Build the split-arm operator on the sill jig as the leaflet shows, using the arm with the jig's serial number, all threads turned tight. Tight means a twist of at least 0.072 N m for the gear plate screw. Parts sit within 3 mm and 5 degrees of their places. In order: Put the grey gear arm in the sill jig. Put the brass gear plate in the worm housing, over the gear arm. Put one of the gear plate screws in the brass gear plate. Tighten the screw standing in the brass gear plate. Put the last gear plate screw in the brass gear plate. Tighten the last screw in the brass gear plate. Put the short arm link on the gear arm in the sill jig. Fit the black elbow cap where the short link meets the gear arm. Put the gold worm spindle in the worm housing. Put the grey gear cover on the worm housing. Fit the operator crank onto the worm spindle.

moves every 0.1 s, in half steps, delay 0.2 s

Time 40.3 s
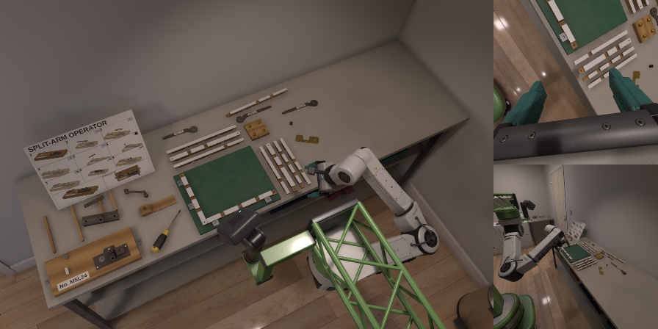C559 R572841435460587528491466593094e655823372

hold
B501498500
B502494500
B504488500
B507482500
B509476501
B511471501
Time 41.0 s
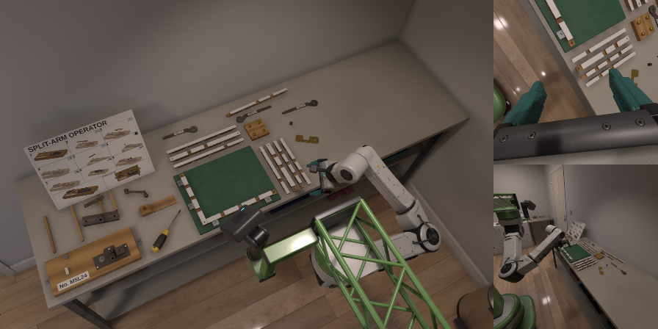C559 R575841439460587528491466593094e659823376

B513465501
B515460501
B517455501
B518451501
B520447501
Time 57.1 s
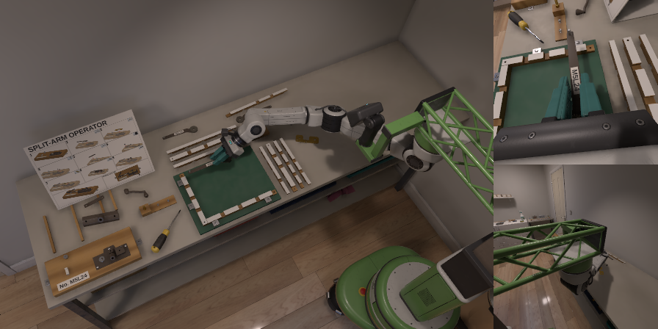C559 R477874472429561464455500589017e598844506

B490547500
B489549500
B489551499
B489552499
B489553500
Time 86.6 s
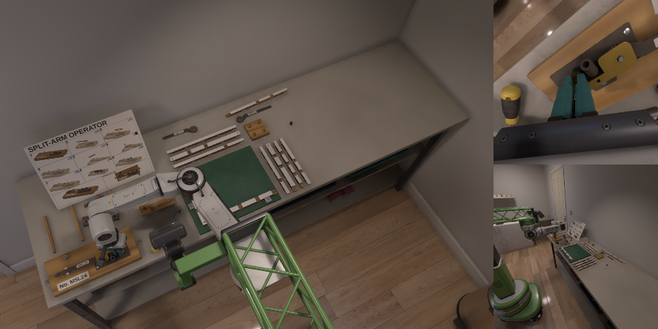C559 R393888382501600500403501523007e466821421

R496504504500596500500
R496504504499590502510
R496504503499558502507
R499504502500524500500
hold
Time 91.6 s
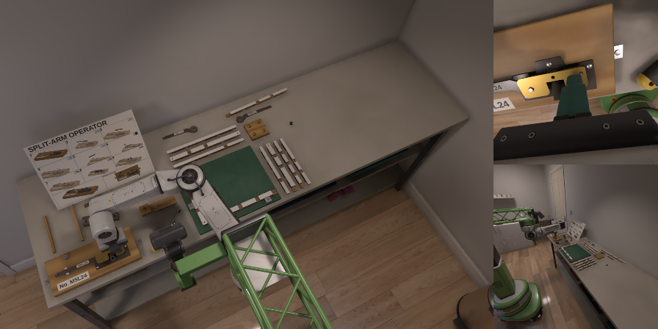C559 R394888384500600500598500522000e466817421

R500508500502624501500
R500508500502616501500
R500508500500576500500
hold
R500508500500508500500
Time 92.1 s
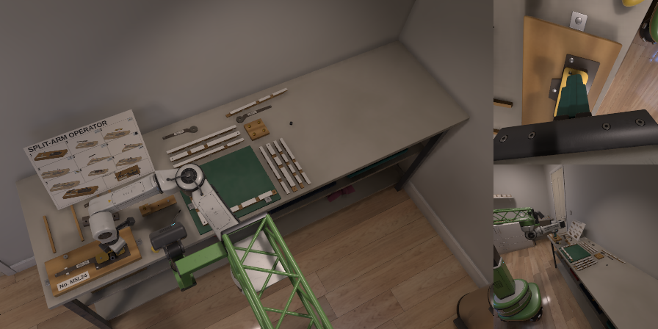C559 R394888384500600500568500426000e466814421

hold
hold
R500502500
R500496500500492500500
R500494500500452500500
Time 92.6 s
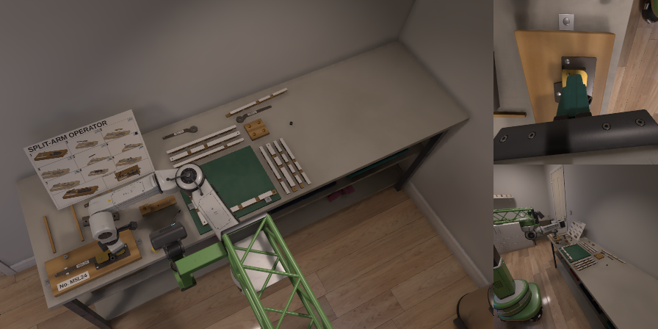C559 R394888384500600500563500423000e466814421

R500496500500408500500
R500500500500386500500
R500500500500380500500
R500498500500378500500
R500498500500378500500
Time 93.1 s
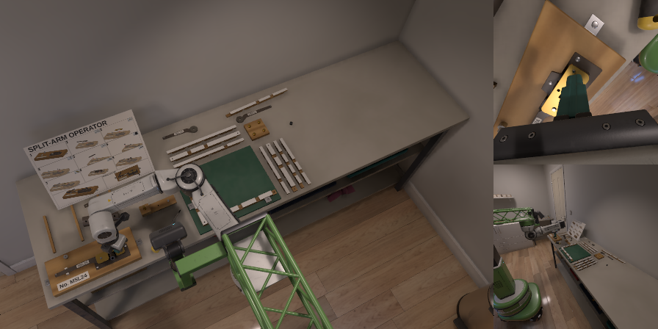C559 R394887384500600500599500488000e466815421

R500500500500378500500
R500500500500380500500
R500500500500380500500
R500500500499378502500
R500500500499378502500
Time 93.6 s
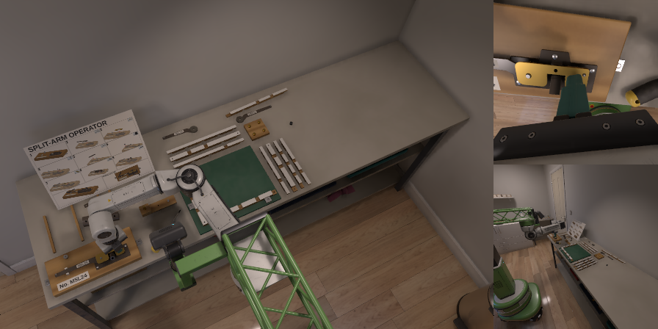C559 R394887384500600500555500583000e466817421

R500500500500380500500
R501498498500380500500
R501498498500378500500
R502500501500378500500
R500500500500380500500
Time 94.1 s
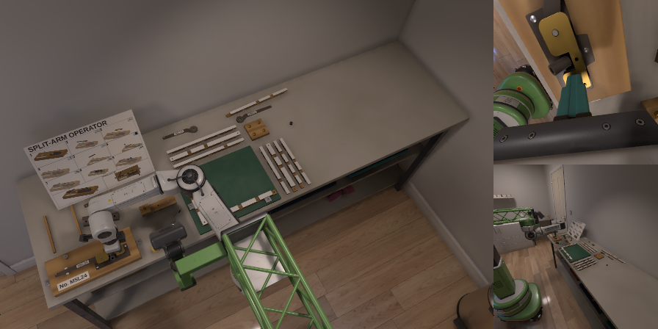C559 R394887384500600500450500587000e467818421

R500500500500380500500
R500500500500378500500
R500500500500378500500
R500498500500380500500
R500498500500380500500
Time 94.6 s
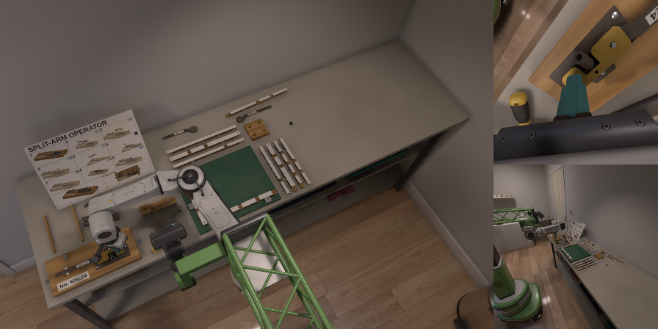C559 R394887384500600500400500495000e467819421

R500500500500378500500
R500500500500378500500
R501500498500380500500
R501498498500380500500
R500500500500386500500
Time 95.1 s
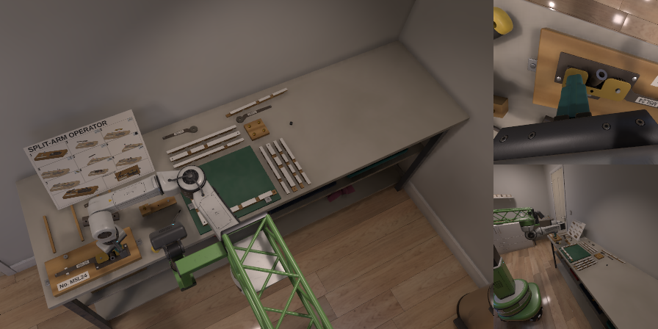C559 R394887384500600500459500409000e467820421

R500506500500428500500
R500512500500480500500
R500510500500544500500
R500508500500594500500e501510503
R500508500500618500500
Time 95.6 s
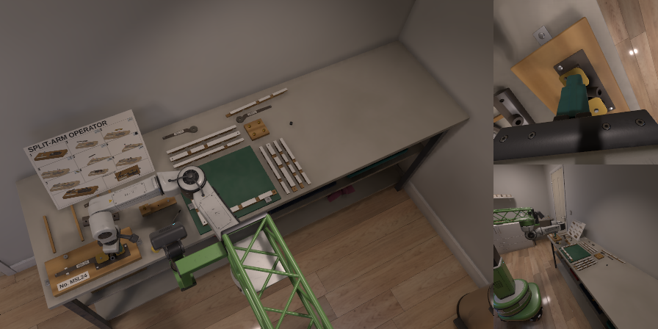C559 R394888384500600500499500400000e467820421

R500508500500624500500
R501508498500624500500
R501508498500624500500
R501508498500624500500
R501508498500624500500
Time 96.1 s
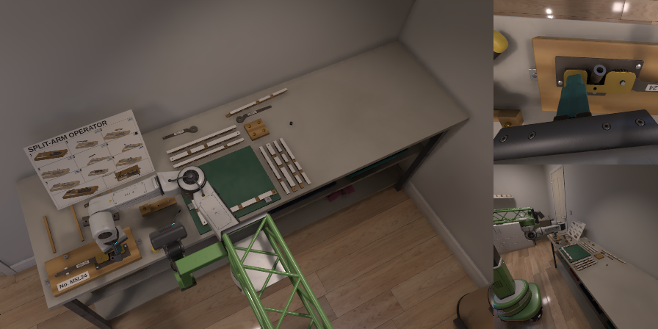C559 R394888384500600500407500464000e467821421

R501508498499624502500
R501508498499624502500
R499508497498624499500
R499508497498624499500
R498508499500624500500
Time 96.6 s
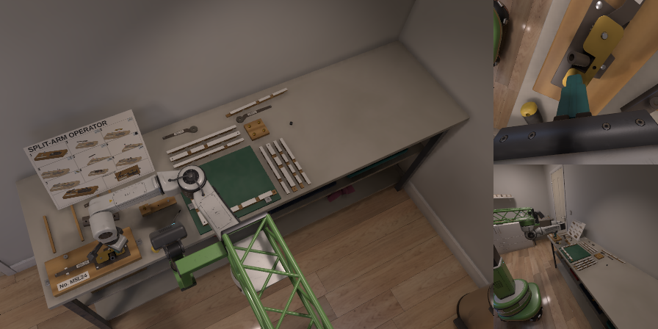C559 R394888384500600500426500567000e467820421

R498508499500624500500
R498508499500624500500
R498508499502624501500
R498508499502624501500e500504500
R498508499499624502500e500506500
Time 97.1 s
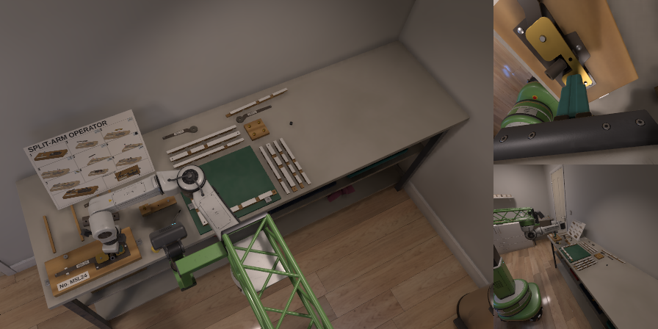C559 R394888384501600500516500599000e466818421

R498508499499624502500e500504500
R498508499500624500500e498502499
R498508499500624500500
R500508500500624500500
R500508500500624500500
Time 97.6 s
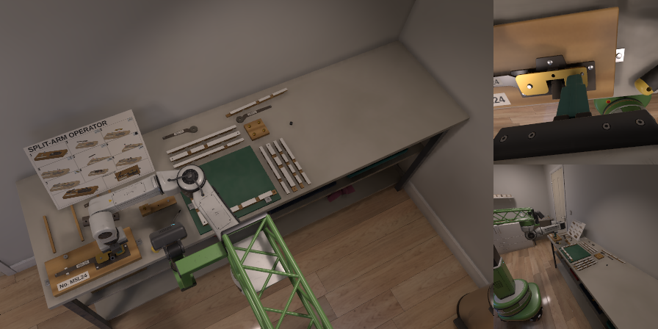C559 R394888384500600500598500519000e466818421

R500508500500624500500
R500508500500624500500
R500508500500616500500
R500508500501576498500
hold
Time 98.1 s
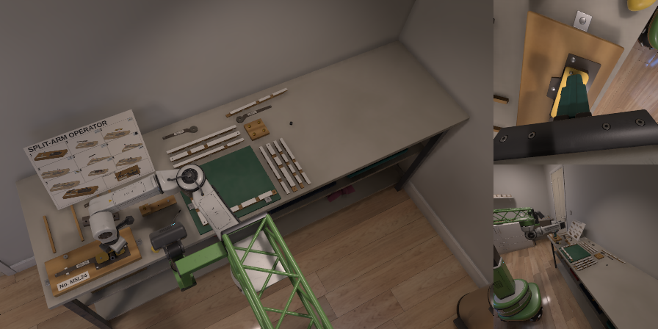C559 R394888384500600500566500424000e466816421

R500508500500508500500
hold
hold
R500502500
R500496500500492500500
R500494500500452500500
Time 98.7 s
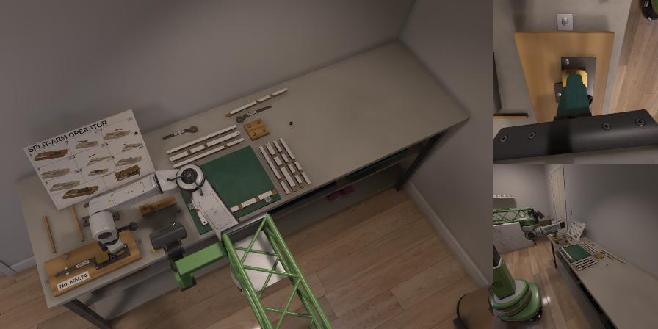C559 R394888384500600500561500420000e466816421

R500496500500406500500
R500498500500384500500
R500500500500380500500
R500500500500378500500
R500500500500378500500
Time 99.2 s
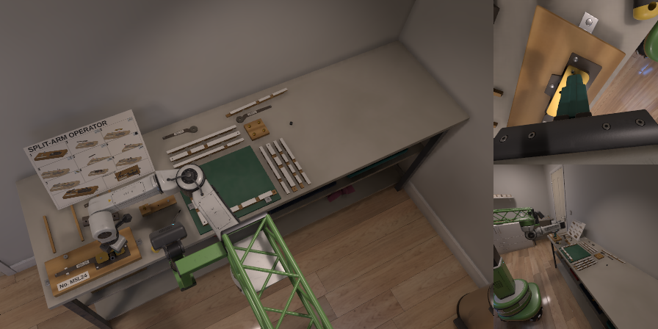C559 R394887384500600500597500475000e466817421

R501498498500378500500
R501498498500378500500
R500500500499378502500
R500500500499378502500
R502500501500378500500
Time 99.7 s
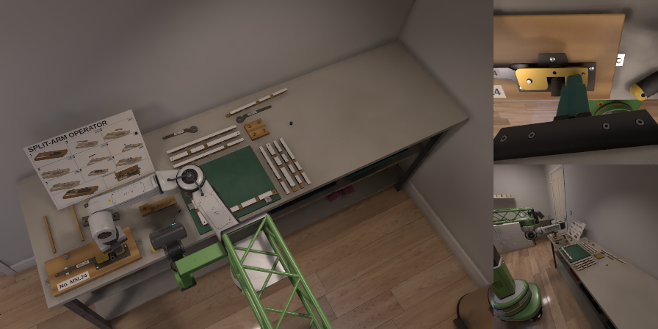C559 R394887384500600500565500576000e466818421

R500500500500378500500
R500500500500378500500
R500500500500378500500
R501498498500378500500
R500498500500380500500
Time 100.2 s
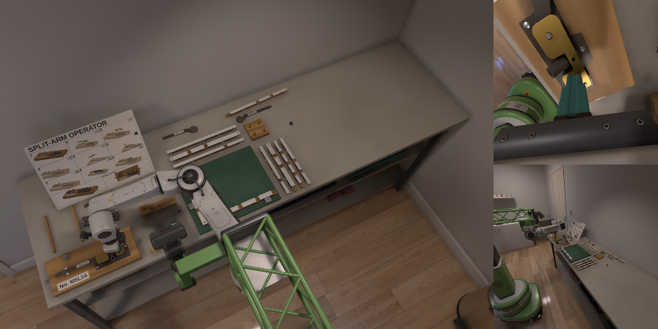C559 R394887384500600500451500587000e466819421

R500500500499380502500
R500500500499378502500
R500500500500378500500
R500498500500378500500
R500500500500378500500
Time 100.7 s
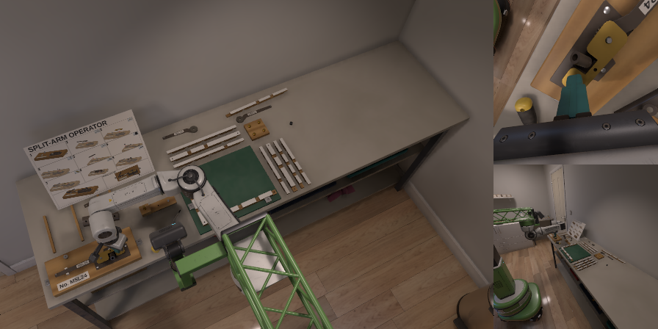C559 R394887384500600500400500506000e467820422

R500500500500378500500e501512503
R501500498500378500500
R503500499500378500500
R500500500500378500500
R500500500500386500500
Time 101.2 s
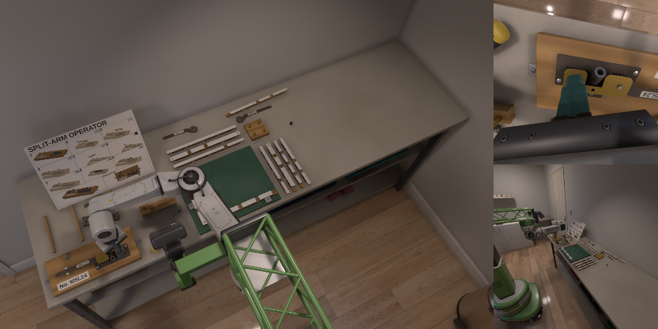C559 R394887384500600500460500408000e467821422

R500504500500428500500
R500510500500480500500
R500510500500544500500
R500508500502594501500
R500508500500618500500
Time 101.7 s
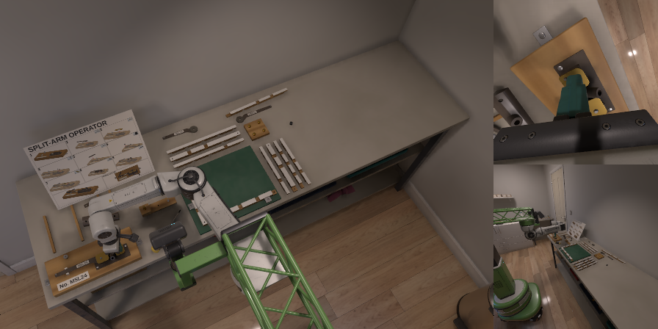C559 R394888384500600500507500400000e467822422

R500508500500624500500
R500508500500624500500
R500508500500624500500
R501508498500624500500
R501508498500624500500
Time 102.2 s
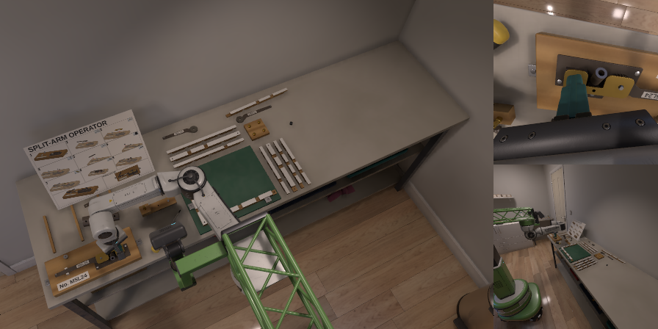C559 R394888384500600500412500453000e467821422

R501508498500624500500
R501508498500624500500e498510499
R498508499500624500500
R498508499500624500500
R498508499500624500500
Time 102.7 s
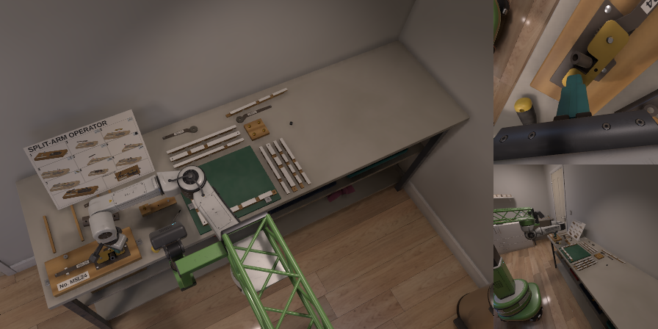C559 R394888384500600500419500558000e467821421

R498508499499624502500
R498508499499626502500
R498508499500626500500
R498508499500624500500
R498508499502624501500
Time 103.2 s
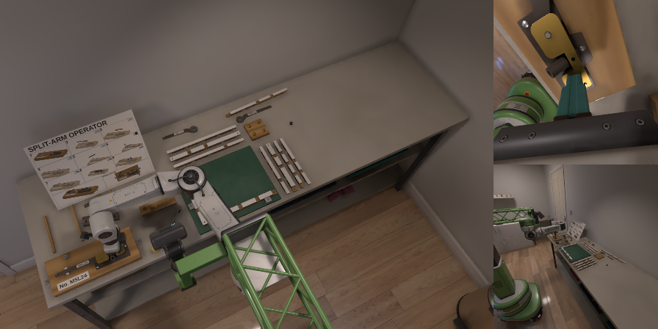C559 R394888384500600500505500600000e467820421

R498508499502624501500
R498508499500624500500
R498508499500624500500e498508499
R500508500500624500500
R500508500500624500500
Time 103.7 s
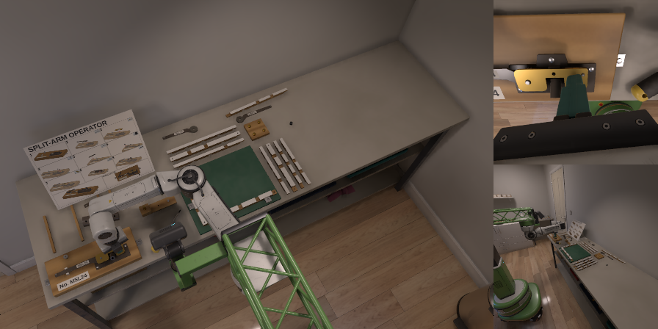C559 R394888384500600500596500530000e466819421

R500508500500624500500
R500508500500624500500
R500508500500616500500
R500508500500574500500
R500508500500530500500
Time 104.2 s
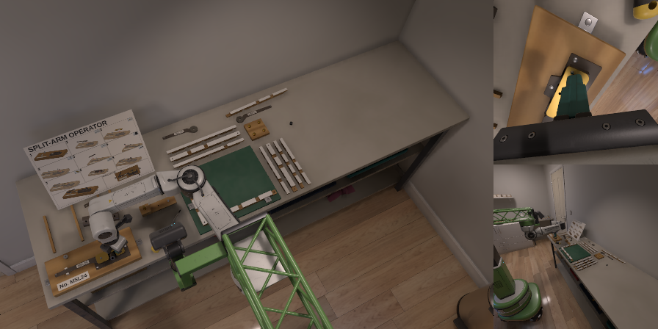C559 R394888384500600500577500436000e467819421

hold
hold
R500502500
R500496500500494500500
R500494500500452500500
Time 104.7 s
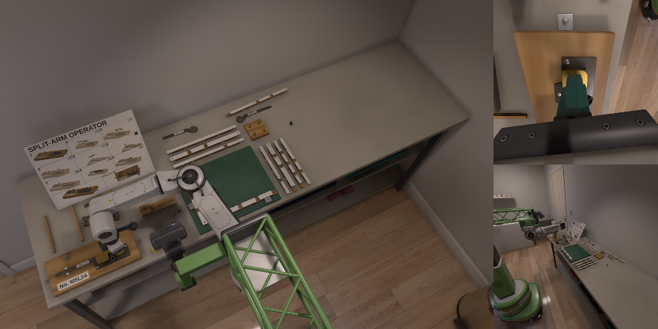C559 R394888384500600500561500421000e467818421

R500496500500406500500
R500498500500384500500
R500500500500380500500
R501500498500378500500
R501500498500378500500
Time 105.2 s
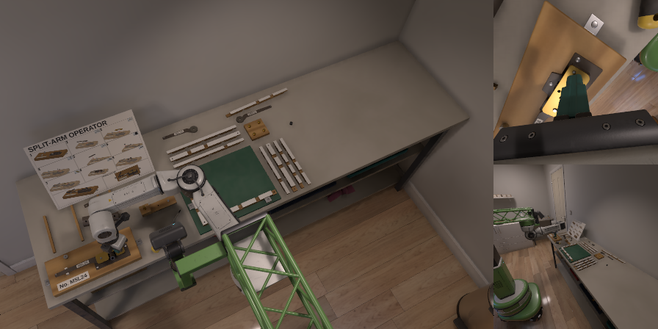C559 R394887384500600500599500486000e466819421

R500498500500378500500
R500498500499378502500
R500500500499378502500
R500500500500380500500
R500500500502380501500
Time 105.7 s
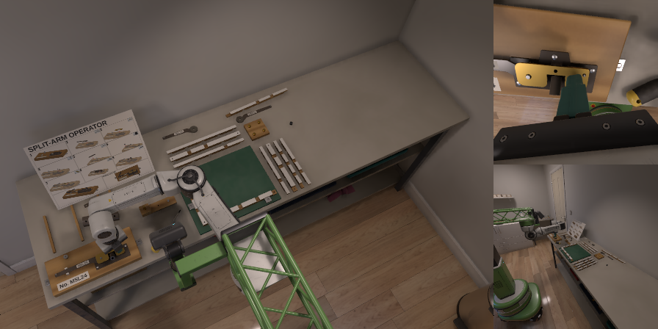C559 R394887384500600500556500583000e467820421

R500500500500378500500
R500500500500378500500
R500498500500378500500
R501498498499378502500
R500500500500378500500e503512504
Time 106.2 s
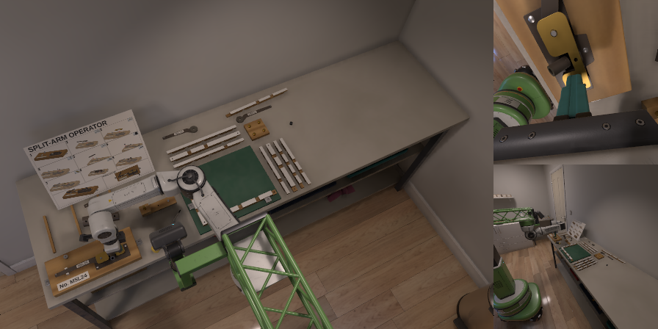C559 R394887384500600500442500581000e466820421

R500500500500378500500
R501500498500378500500
R502500501500380500500
R502500501500380500500
R500498500500378500500
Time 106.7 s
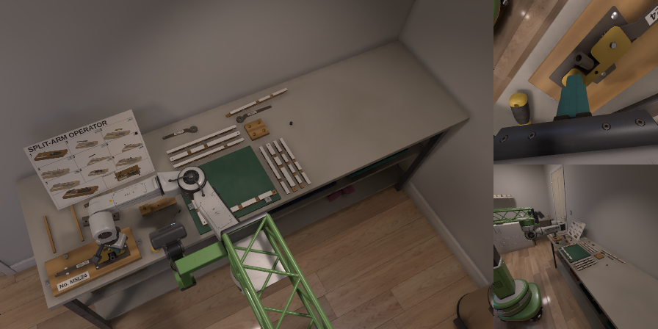C559 R394888384500600500400500496000e467821422

R500498500500378500500
R500500500500378500500
R500500500500378500500
R500500500500378500500
R500500500500386500500
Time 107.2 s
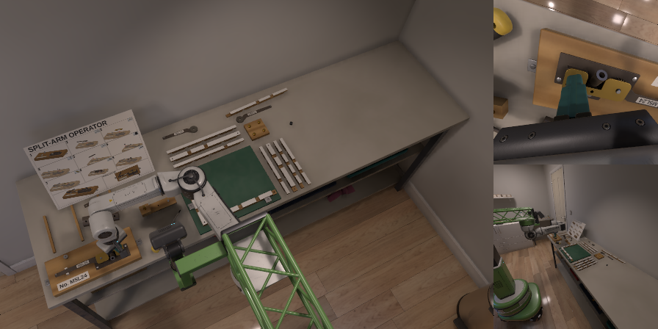C559 R394887384500600500470500405000e467821422

R500506500500428500500
R501510498500480500500
R501508498500544500500
R501508498500594500500
R501508498500618500500e500508500
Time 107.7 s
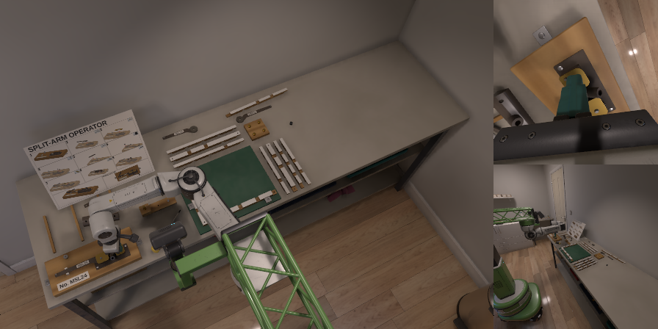C559 R394888384500600500490500400000e467822422

R501508498500624500500e502510501
R501508498500624500500e500508500
R501508498498624499500
R501508498498624499500
R499508497500624500500
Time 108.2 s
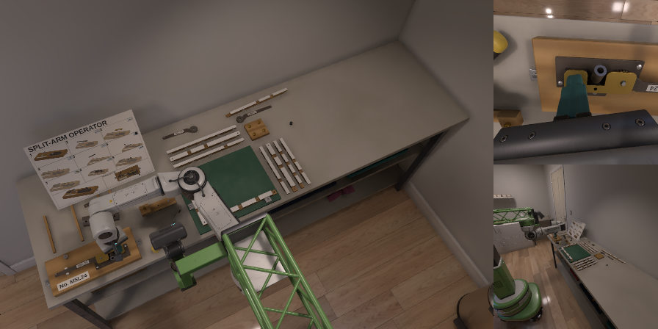C559 R394888384500600500407500464000e467822422

R499508497500624500500
R499508497500624500500
R498508499500624500500
R498508499500624500500
R498508499499624502500e501508503
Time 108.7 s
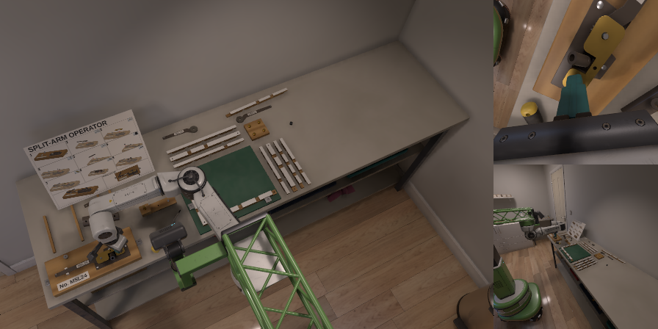C559 R394888384501600500419500558000e467821421

R498508499501626503500e501508503
R498508499502626501500e498506499
R498508499500624500500
R498508499499624502500
R498508499500624500500
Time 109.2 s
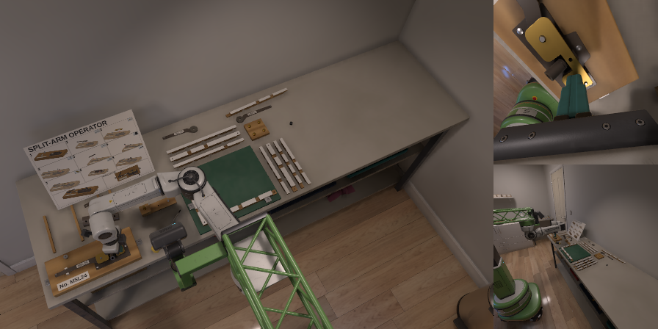C559 R394888384500600500516500599000e467822421

R497508501500624500500
R499508502500624500500
R499508502500624500500
R500508500500624500500
R500508500502624501500
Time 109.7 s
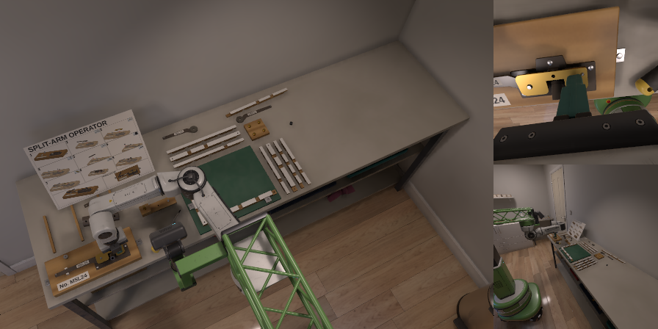C559 R394888384500600499598500519000e467821421

R500508500500624500500e498506499
R500508500500624500500e498508499
R500508500500616500500e498508499
R500508500500576500500
hold
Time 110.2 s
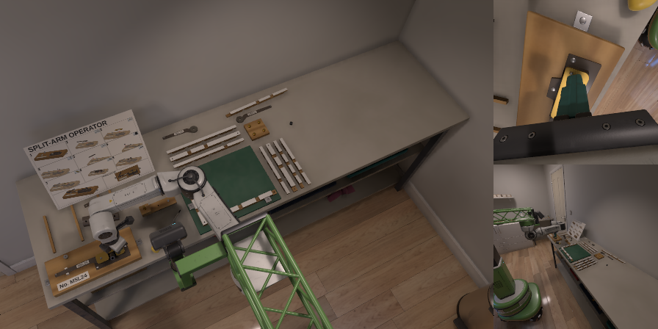C559 R394888384500600500571500429000e467821422

hold
hold
R500498500
R500490500500494500500
R500486500500454500500
R501490498500408500500
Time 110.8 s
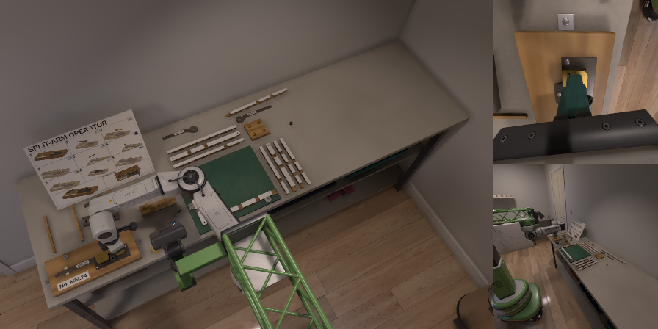C559 R394888384500600500563500422000e467821422

R500496500500384500500
R502498501500378500500
R502498501500378500500
R500498500500378500500
R500500500500378500500
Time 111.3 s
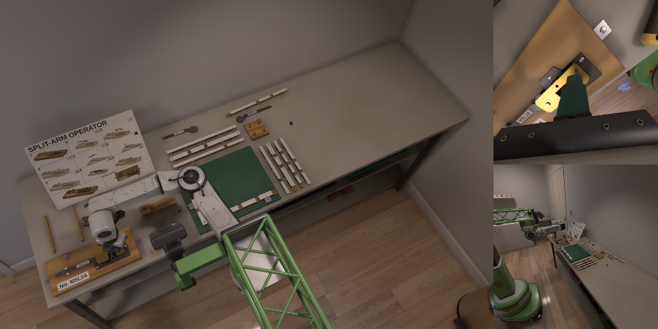C559 R394886384500600500600500508000e467820422

R501500498500378500500
R501500498500378500500
R500498500499378502515
R500500500499378502500
R500500500500378500500
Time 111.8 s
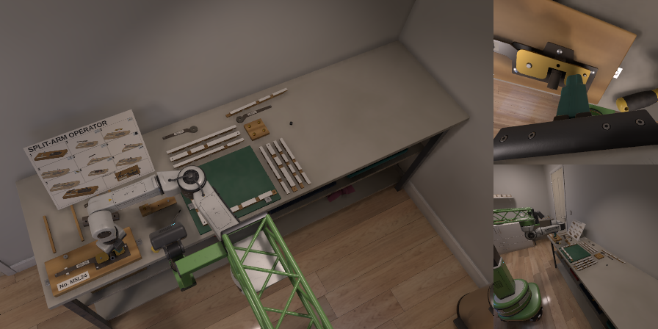C559 R394886384500600500526500596000e467820422

R498500499500378500500
R500498500500378500500
R501498498499378502500
R501498498499378502500
R499500497500378500500
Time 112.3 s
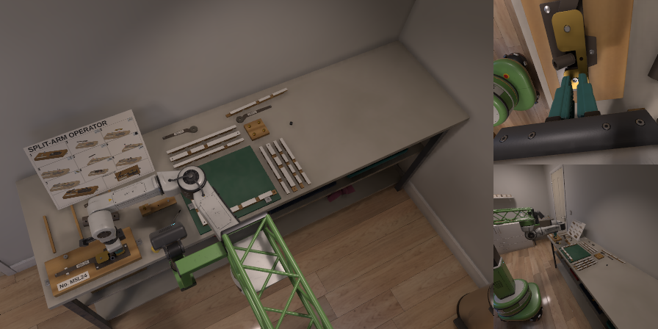C559 R394886384500600500425500566015e467821422

R500500496500378500500
R504498493500378500500
R505498494500386500500e503508504
R502498496500428500500
R501500498500472500500
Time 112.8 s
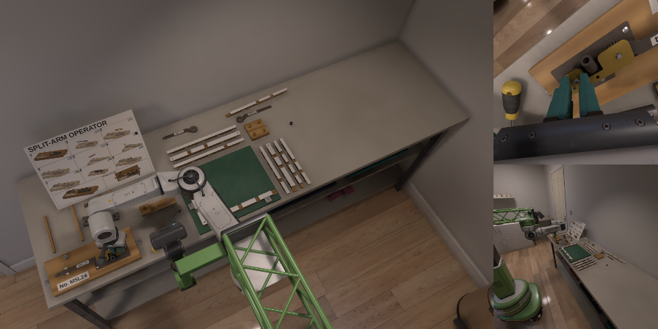C559 R394886382500600500405500468015e467821422

hold
hold
R502506501
R502512501
R502516501
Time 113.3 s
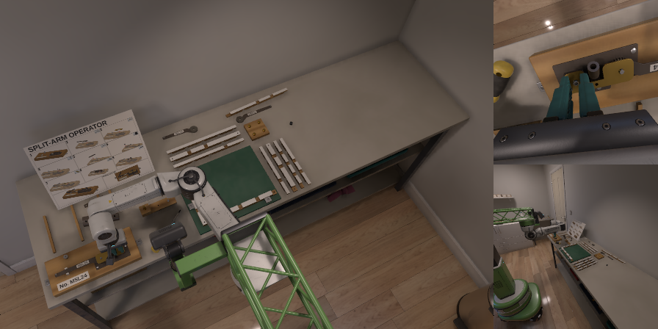C559 R394887382500600500407500463015e467822422

R500514500500500500485
hold
hold
hold
hold
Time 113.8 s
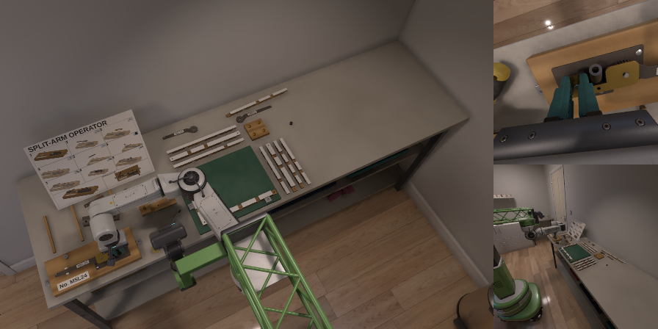C559 R394889382500600500407500463008e467824422

hold
R500500500500506500500
R498500499500530500500
R498500499500558500500
R496500500500572500500
R497500501500574500500
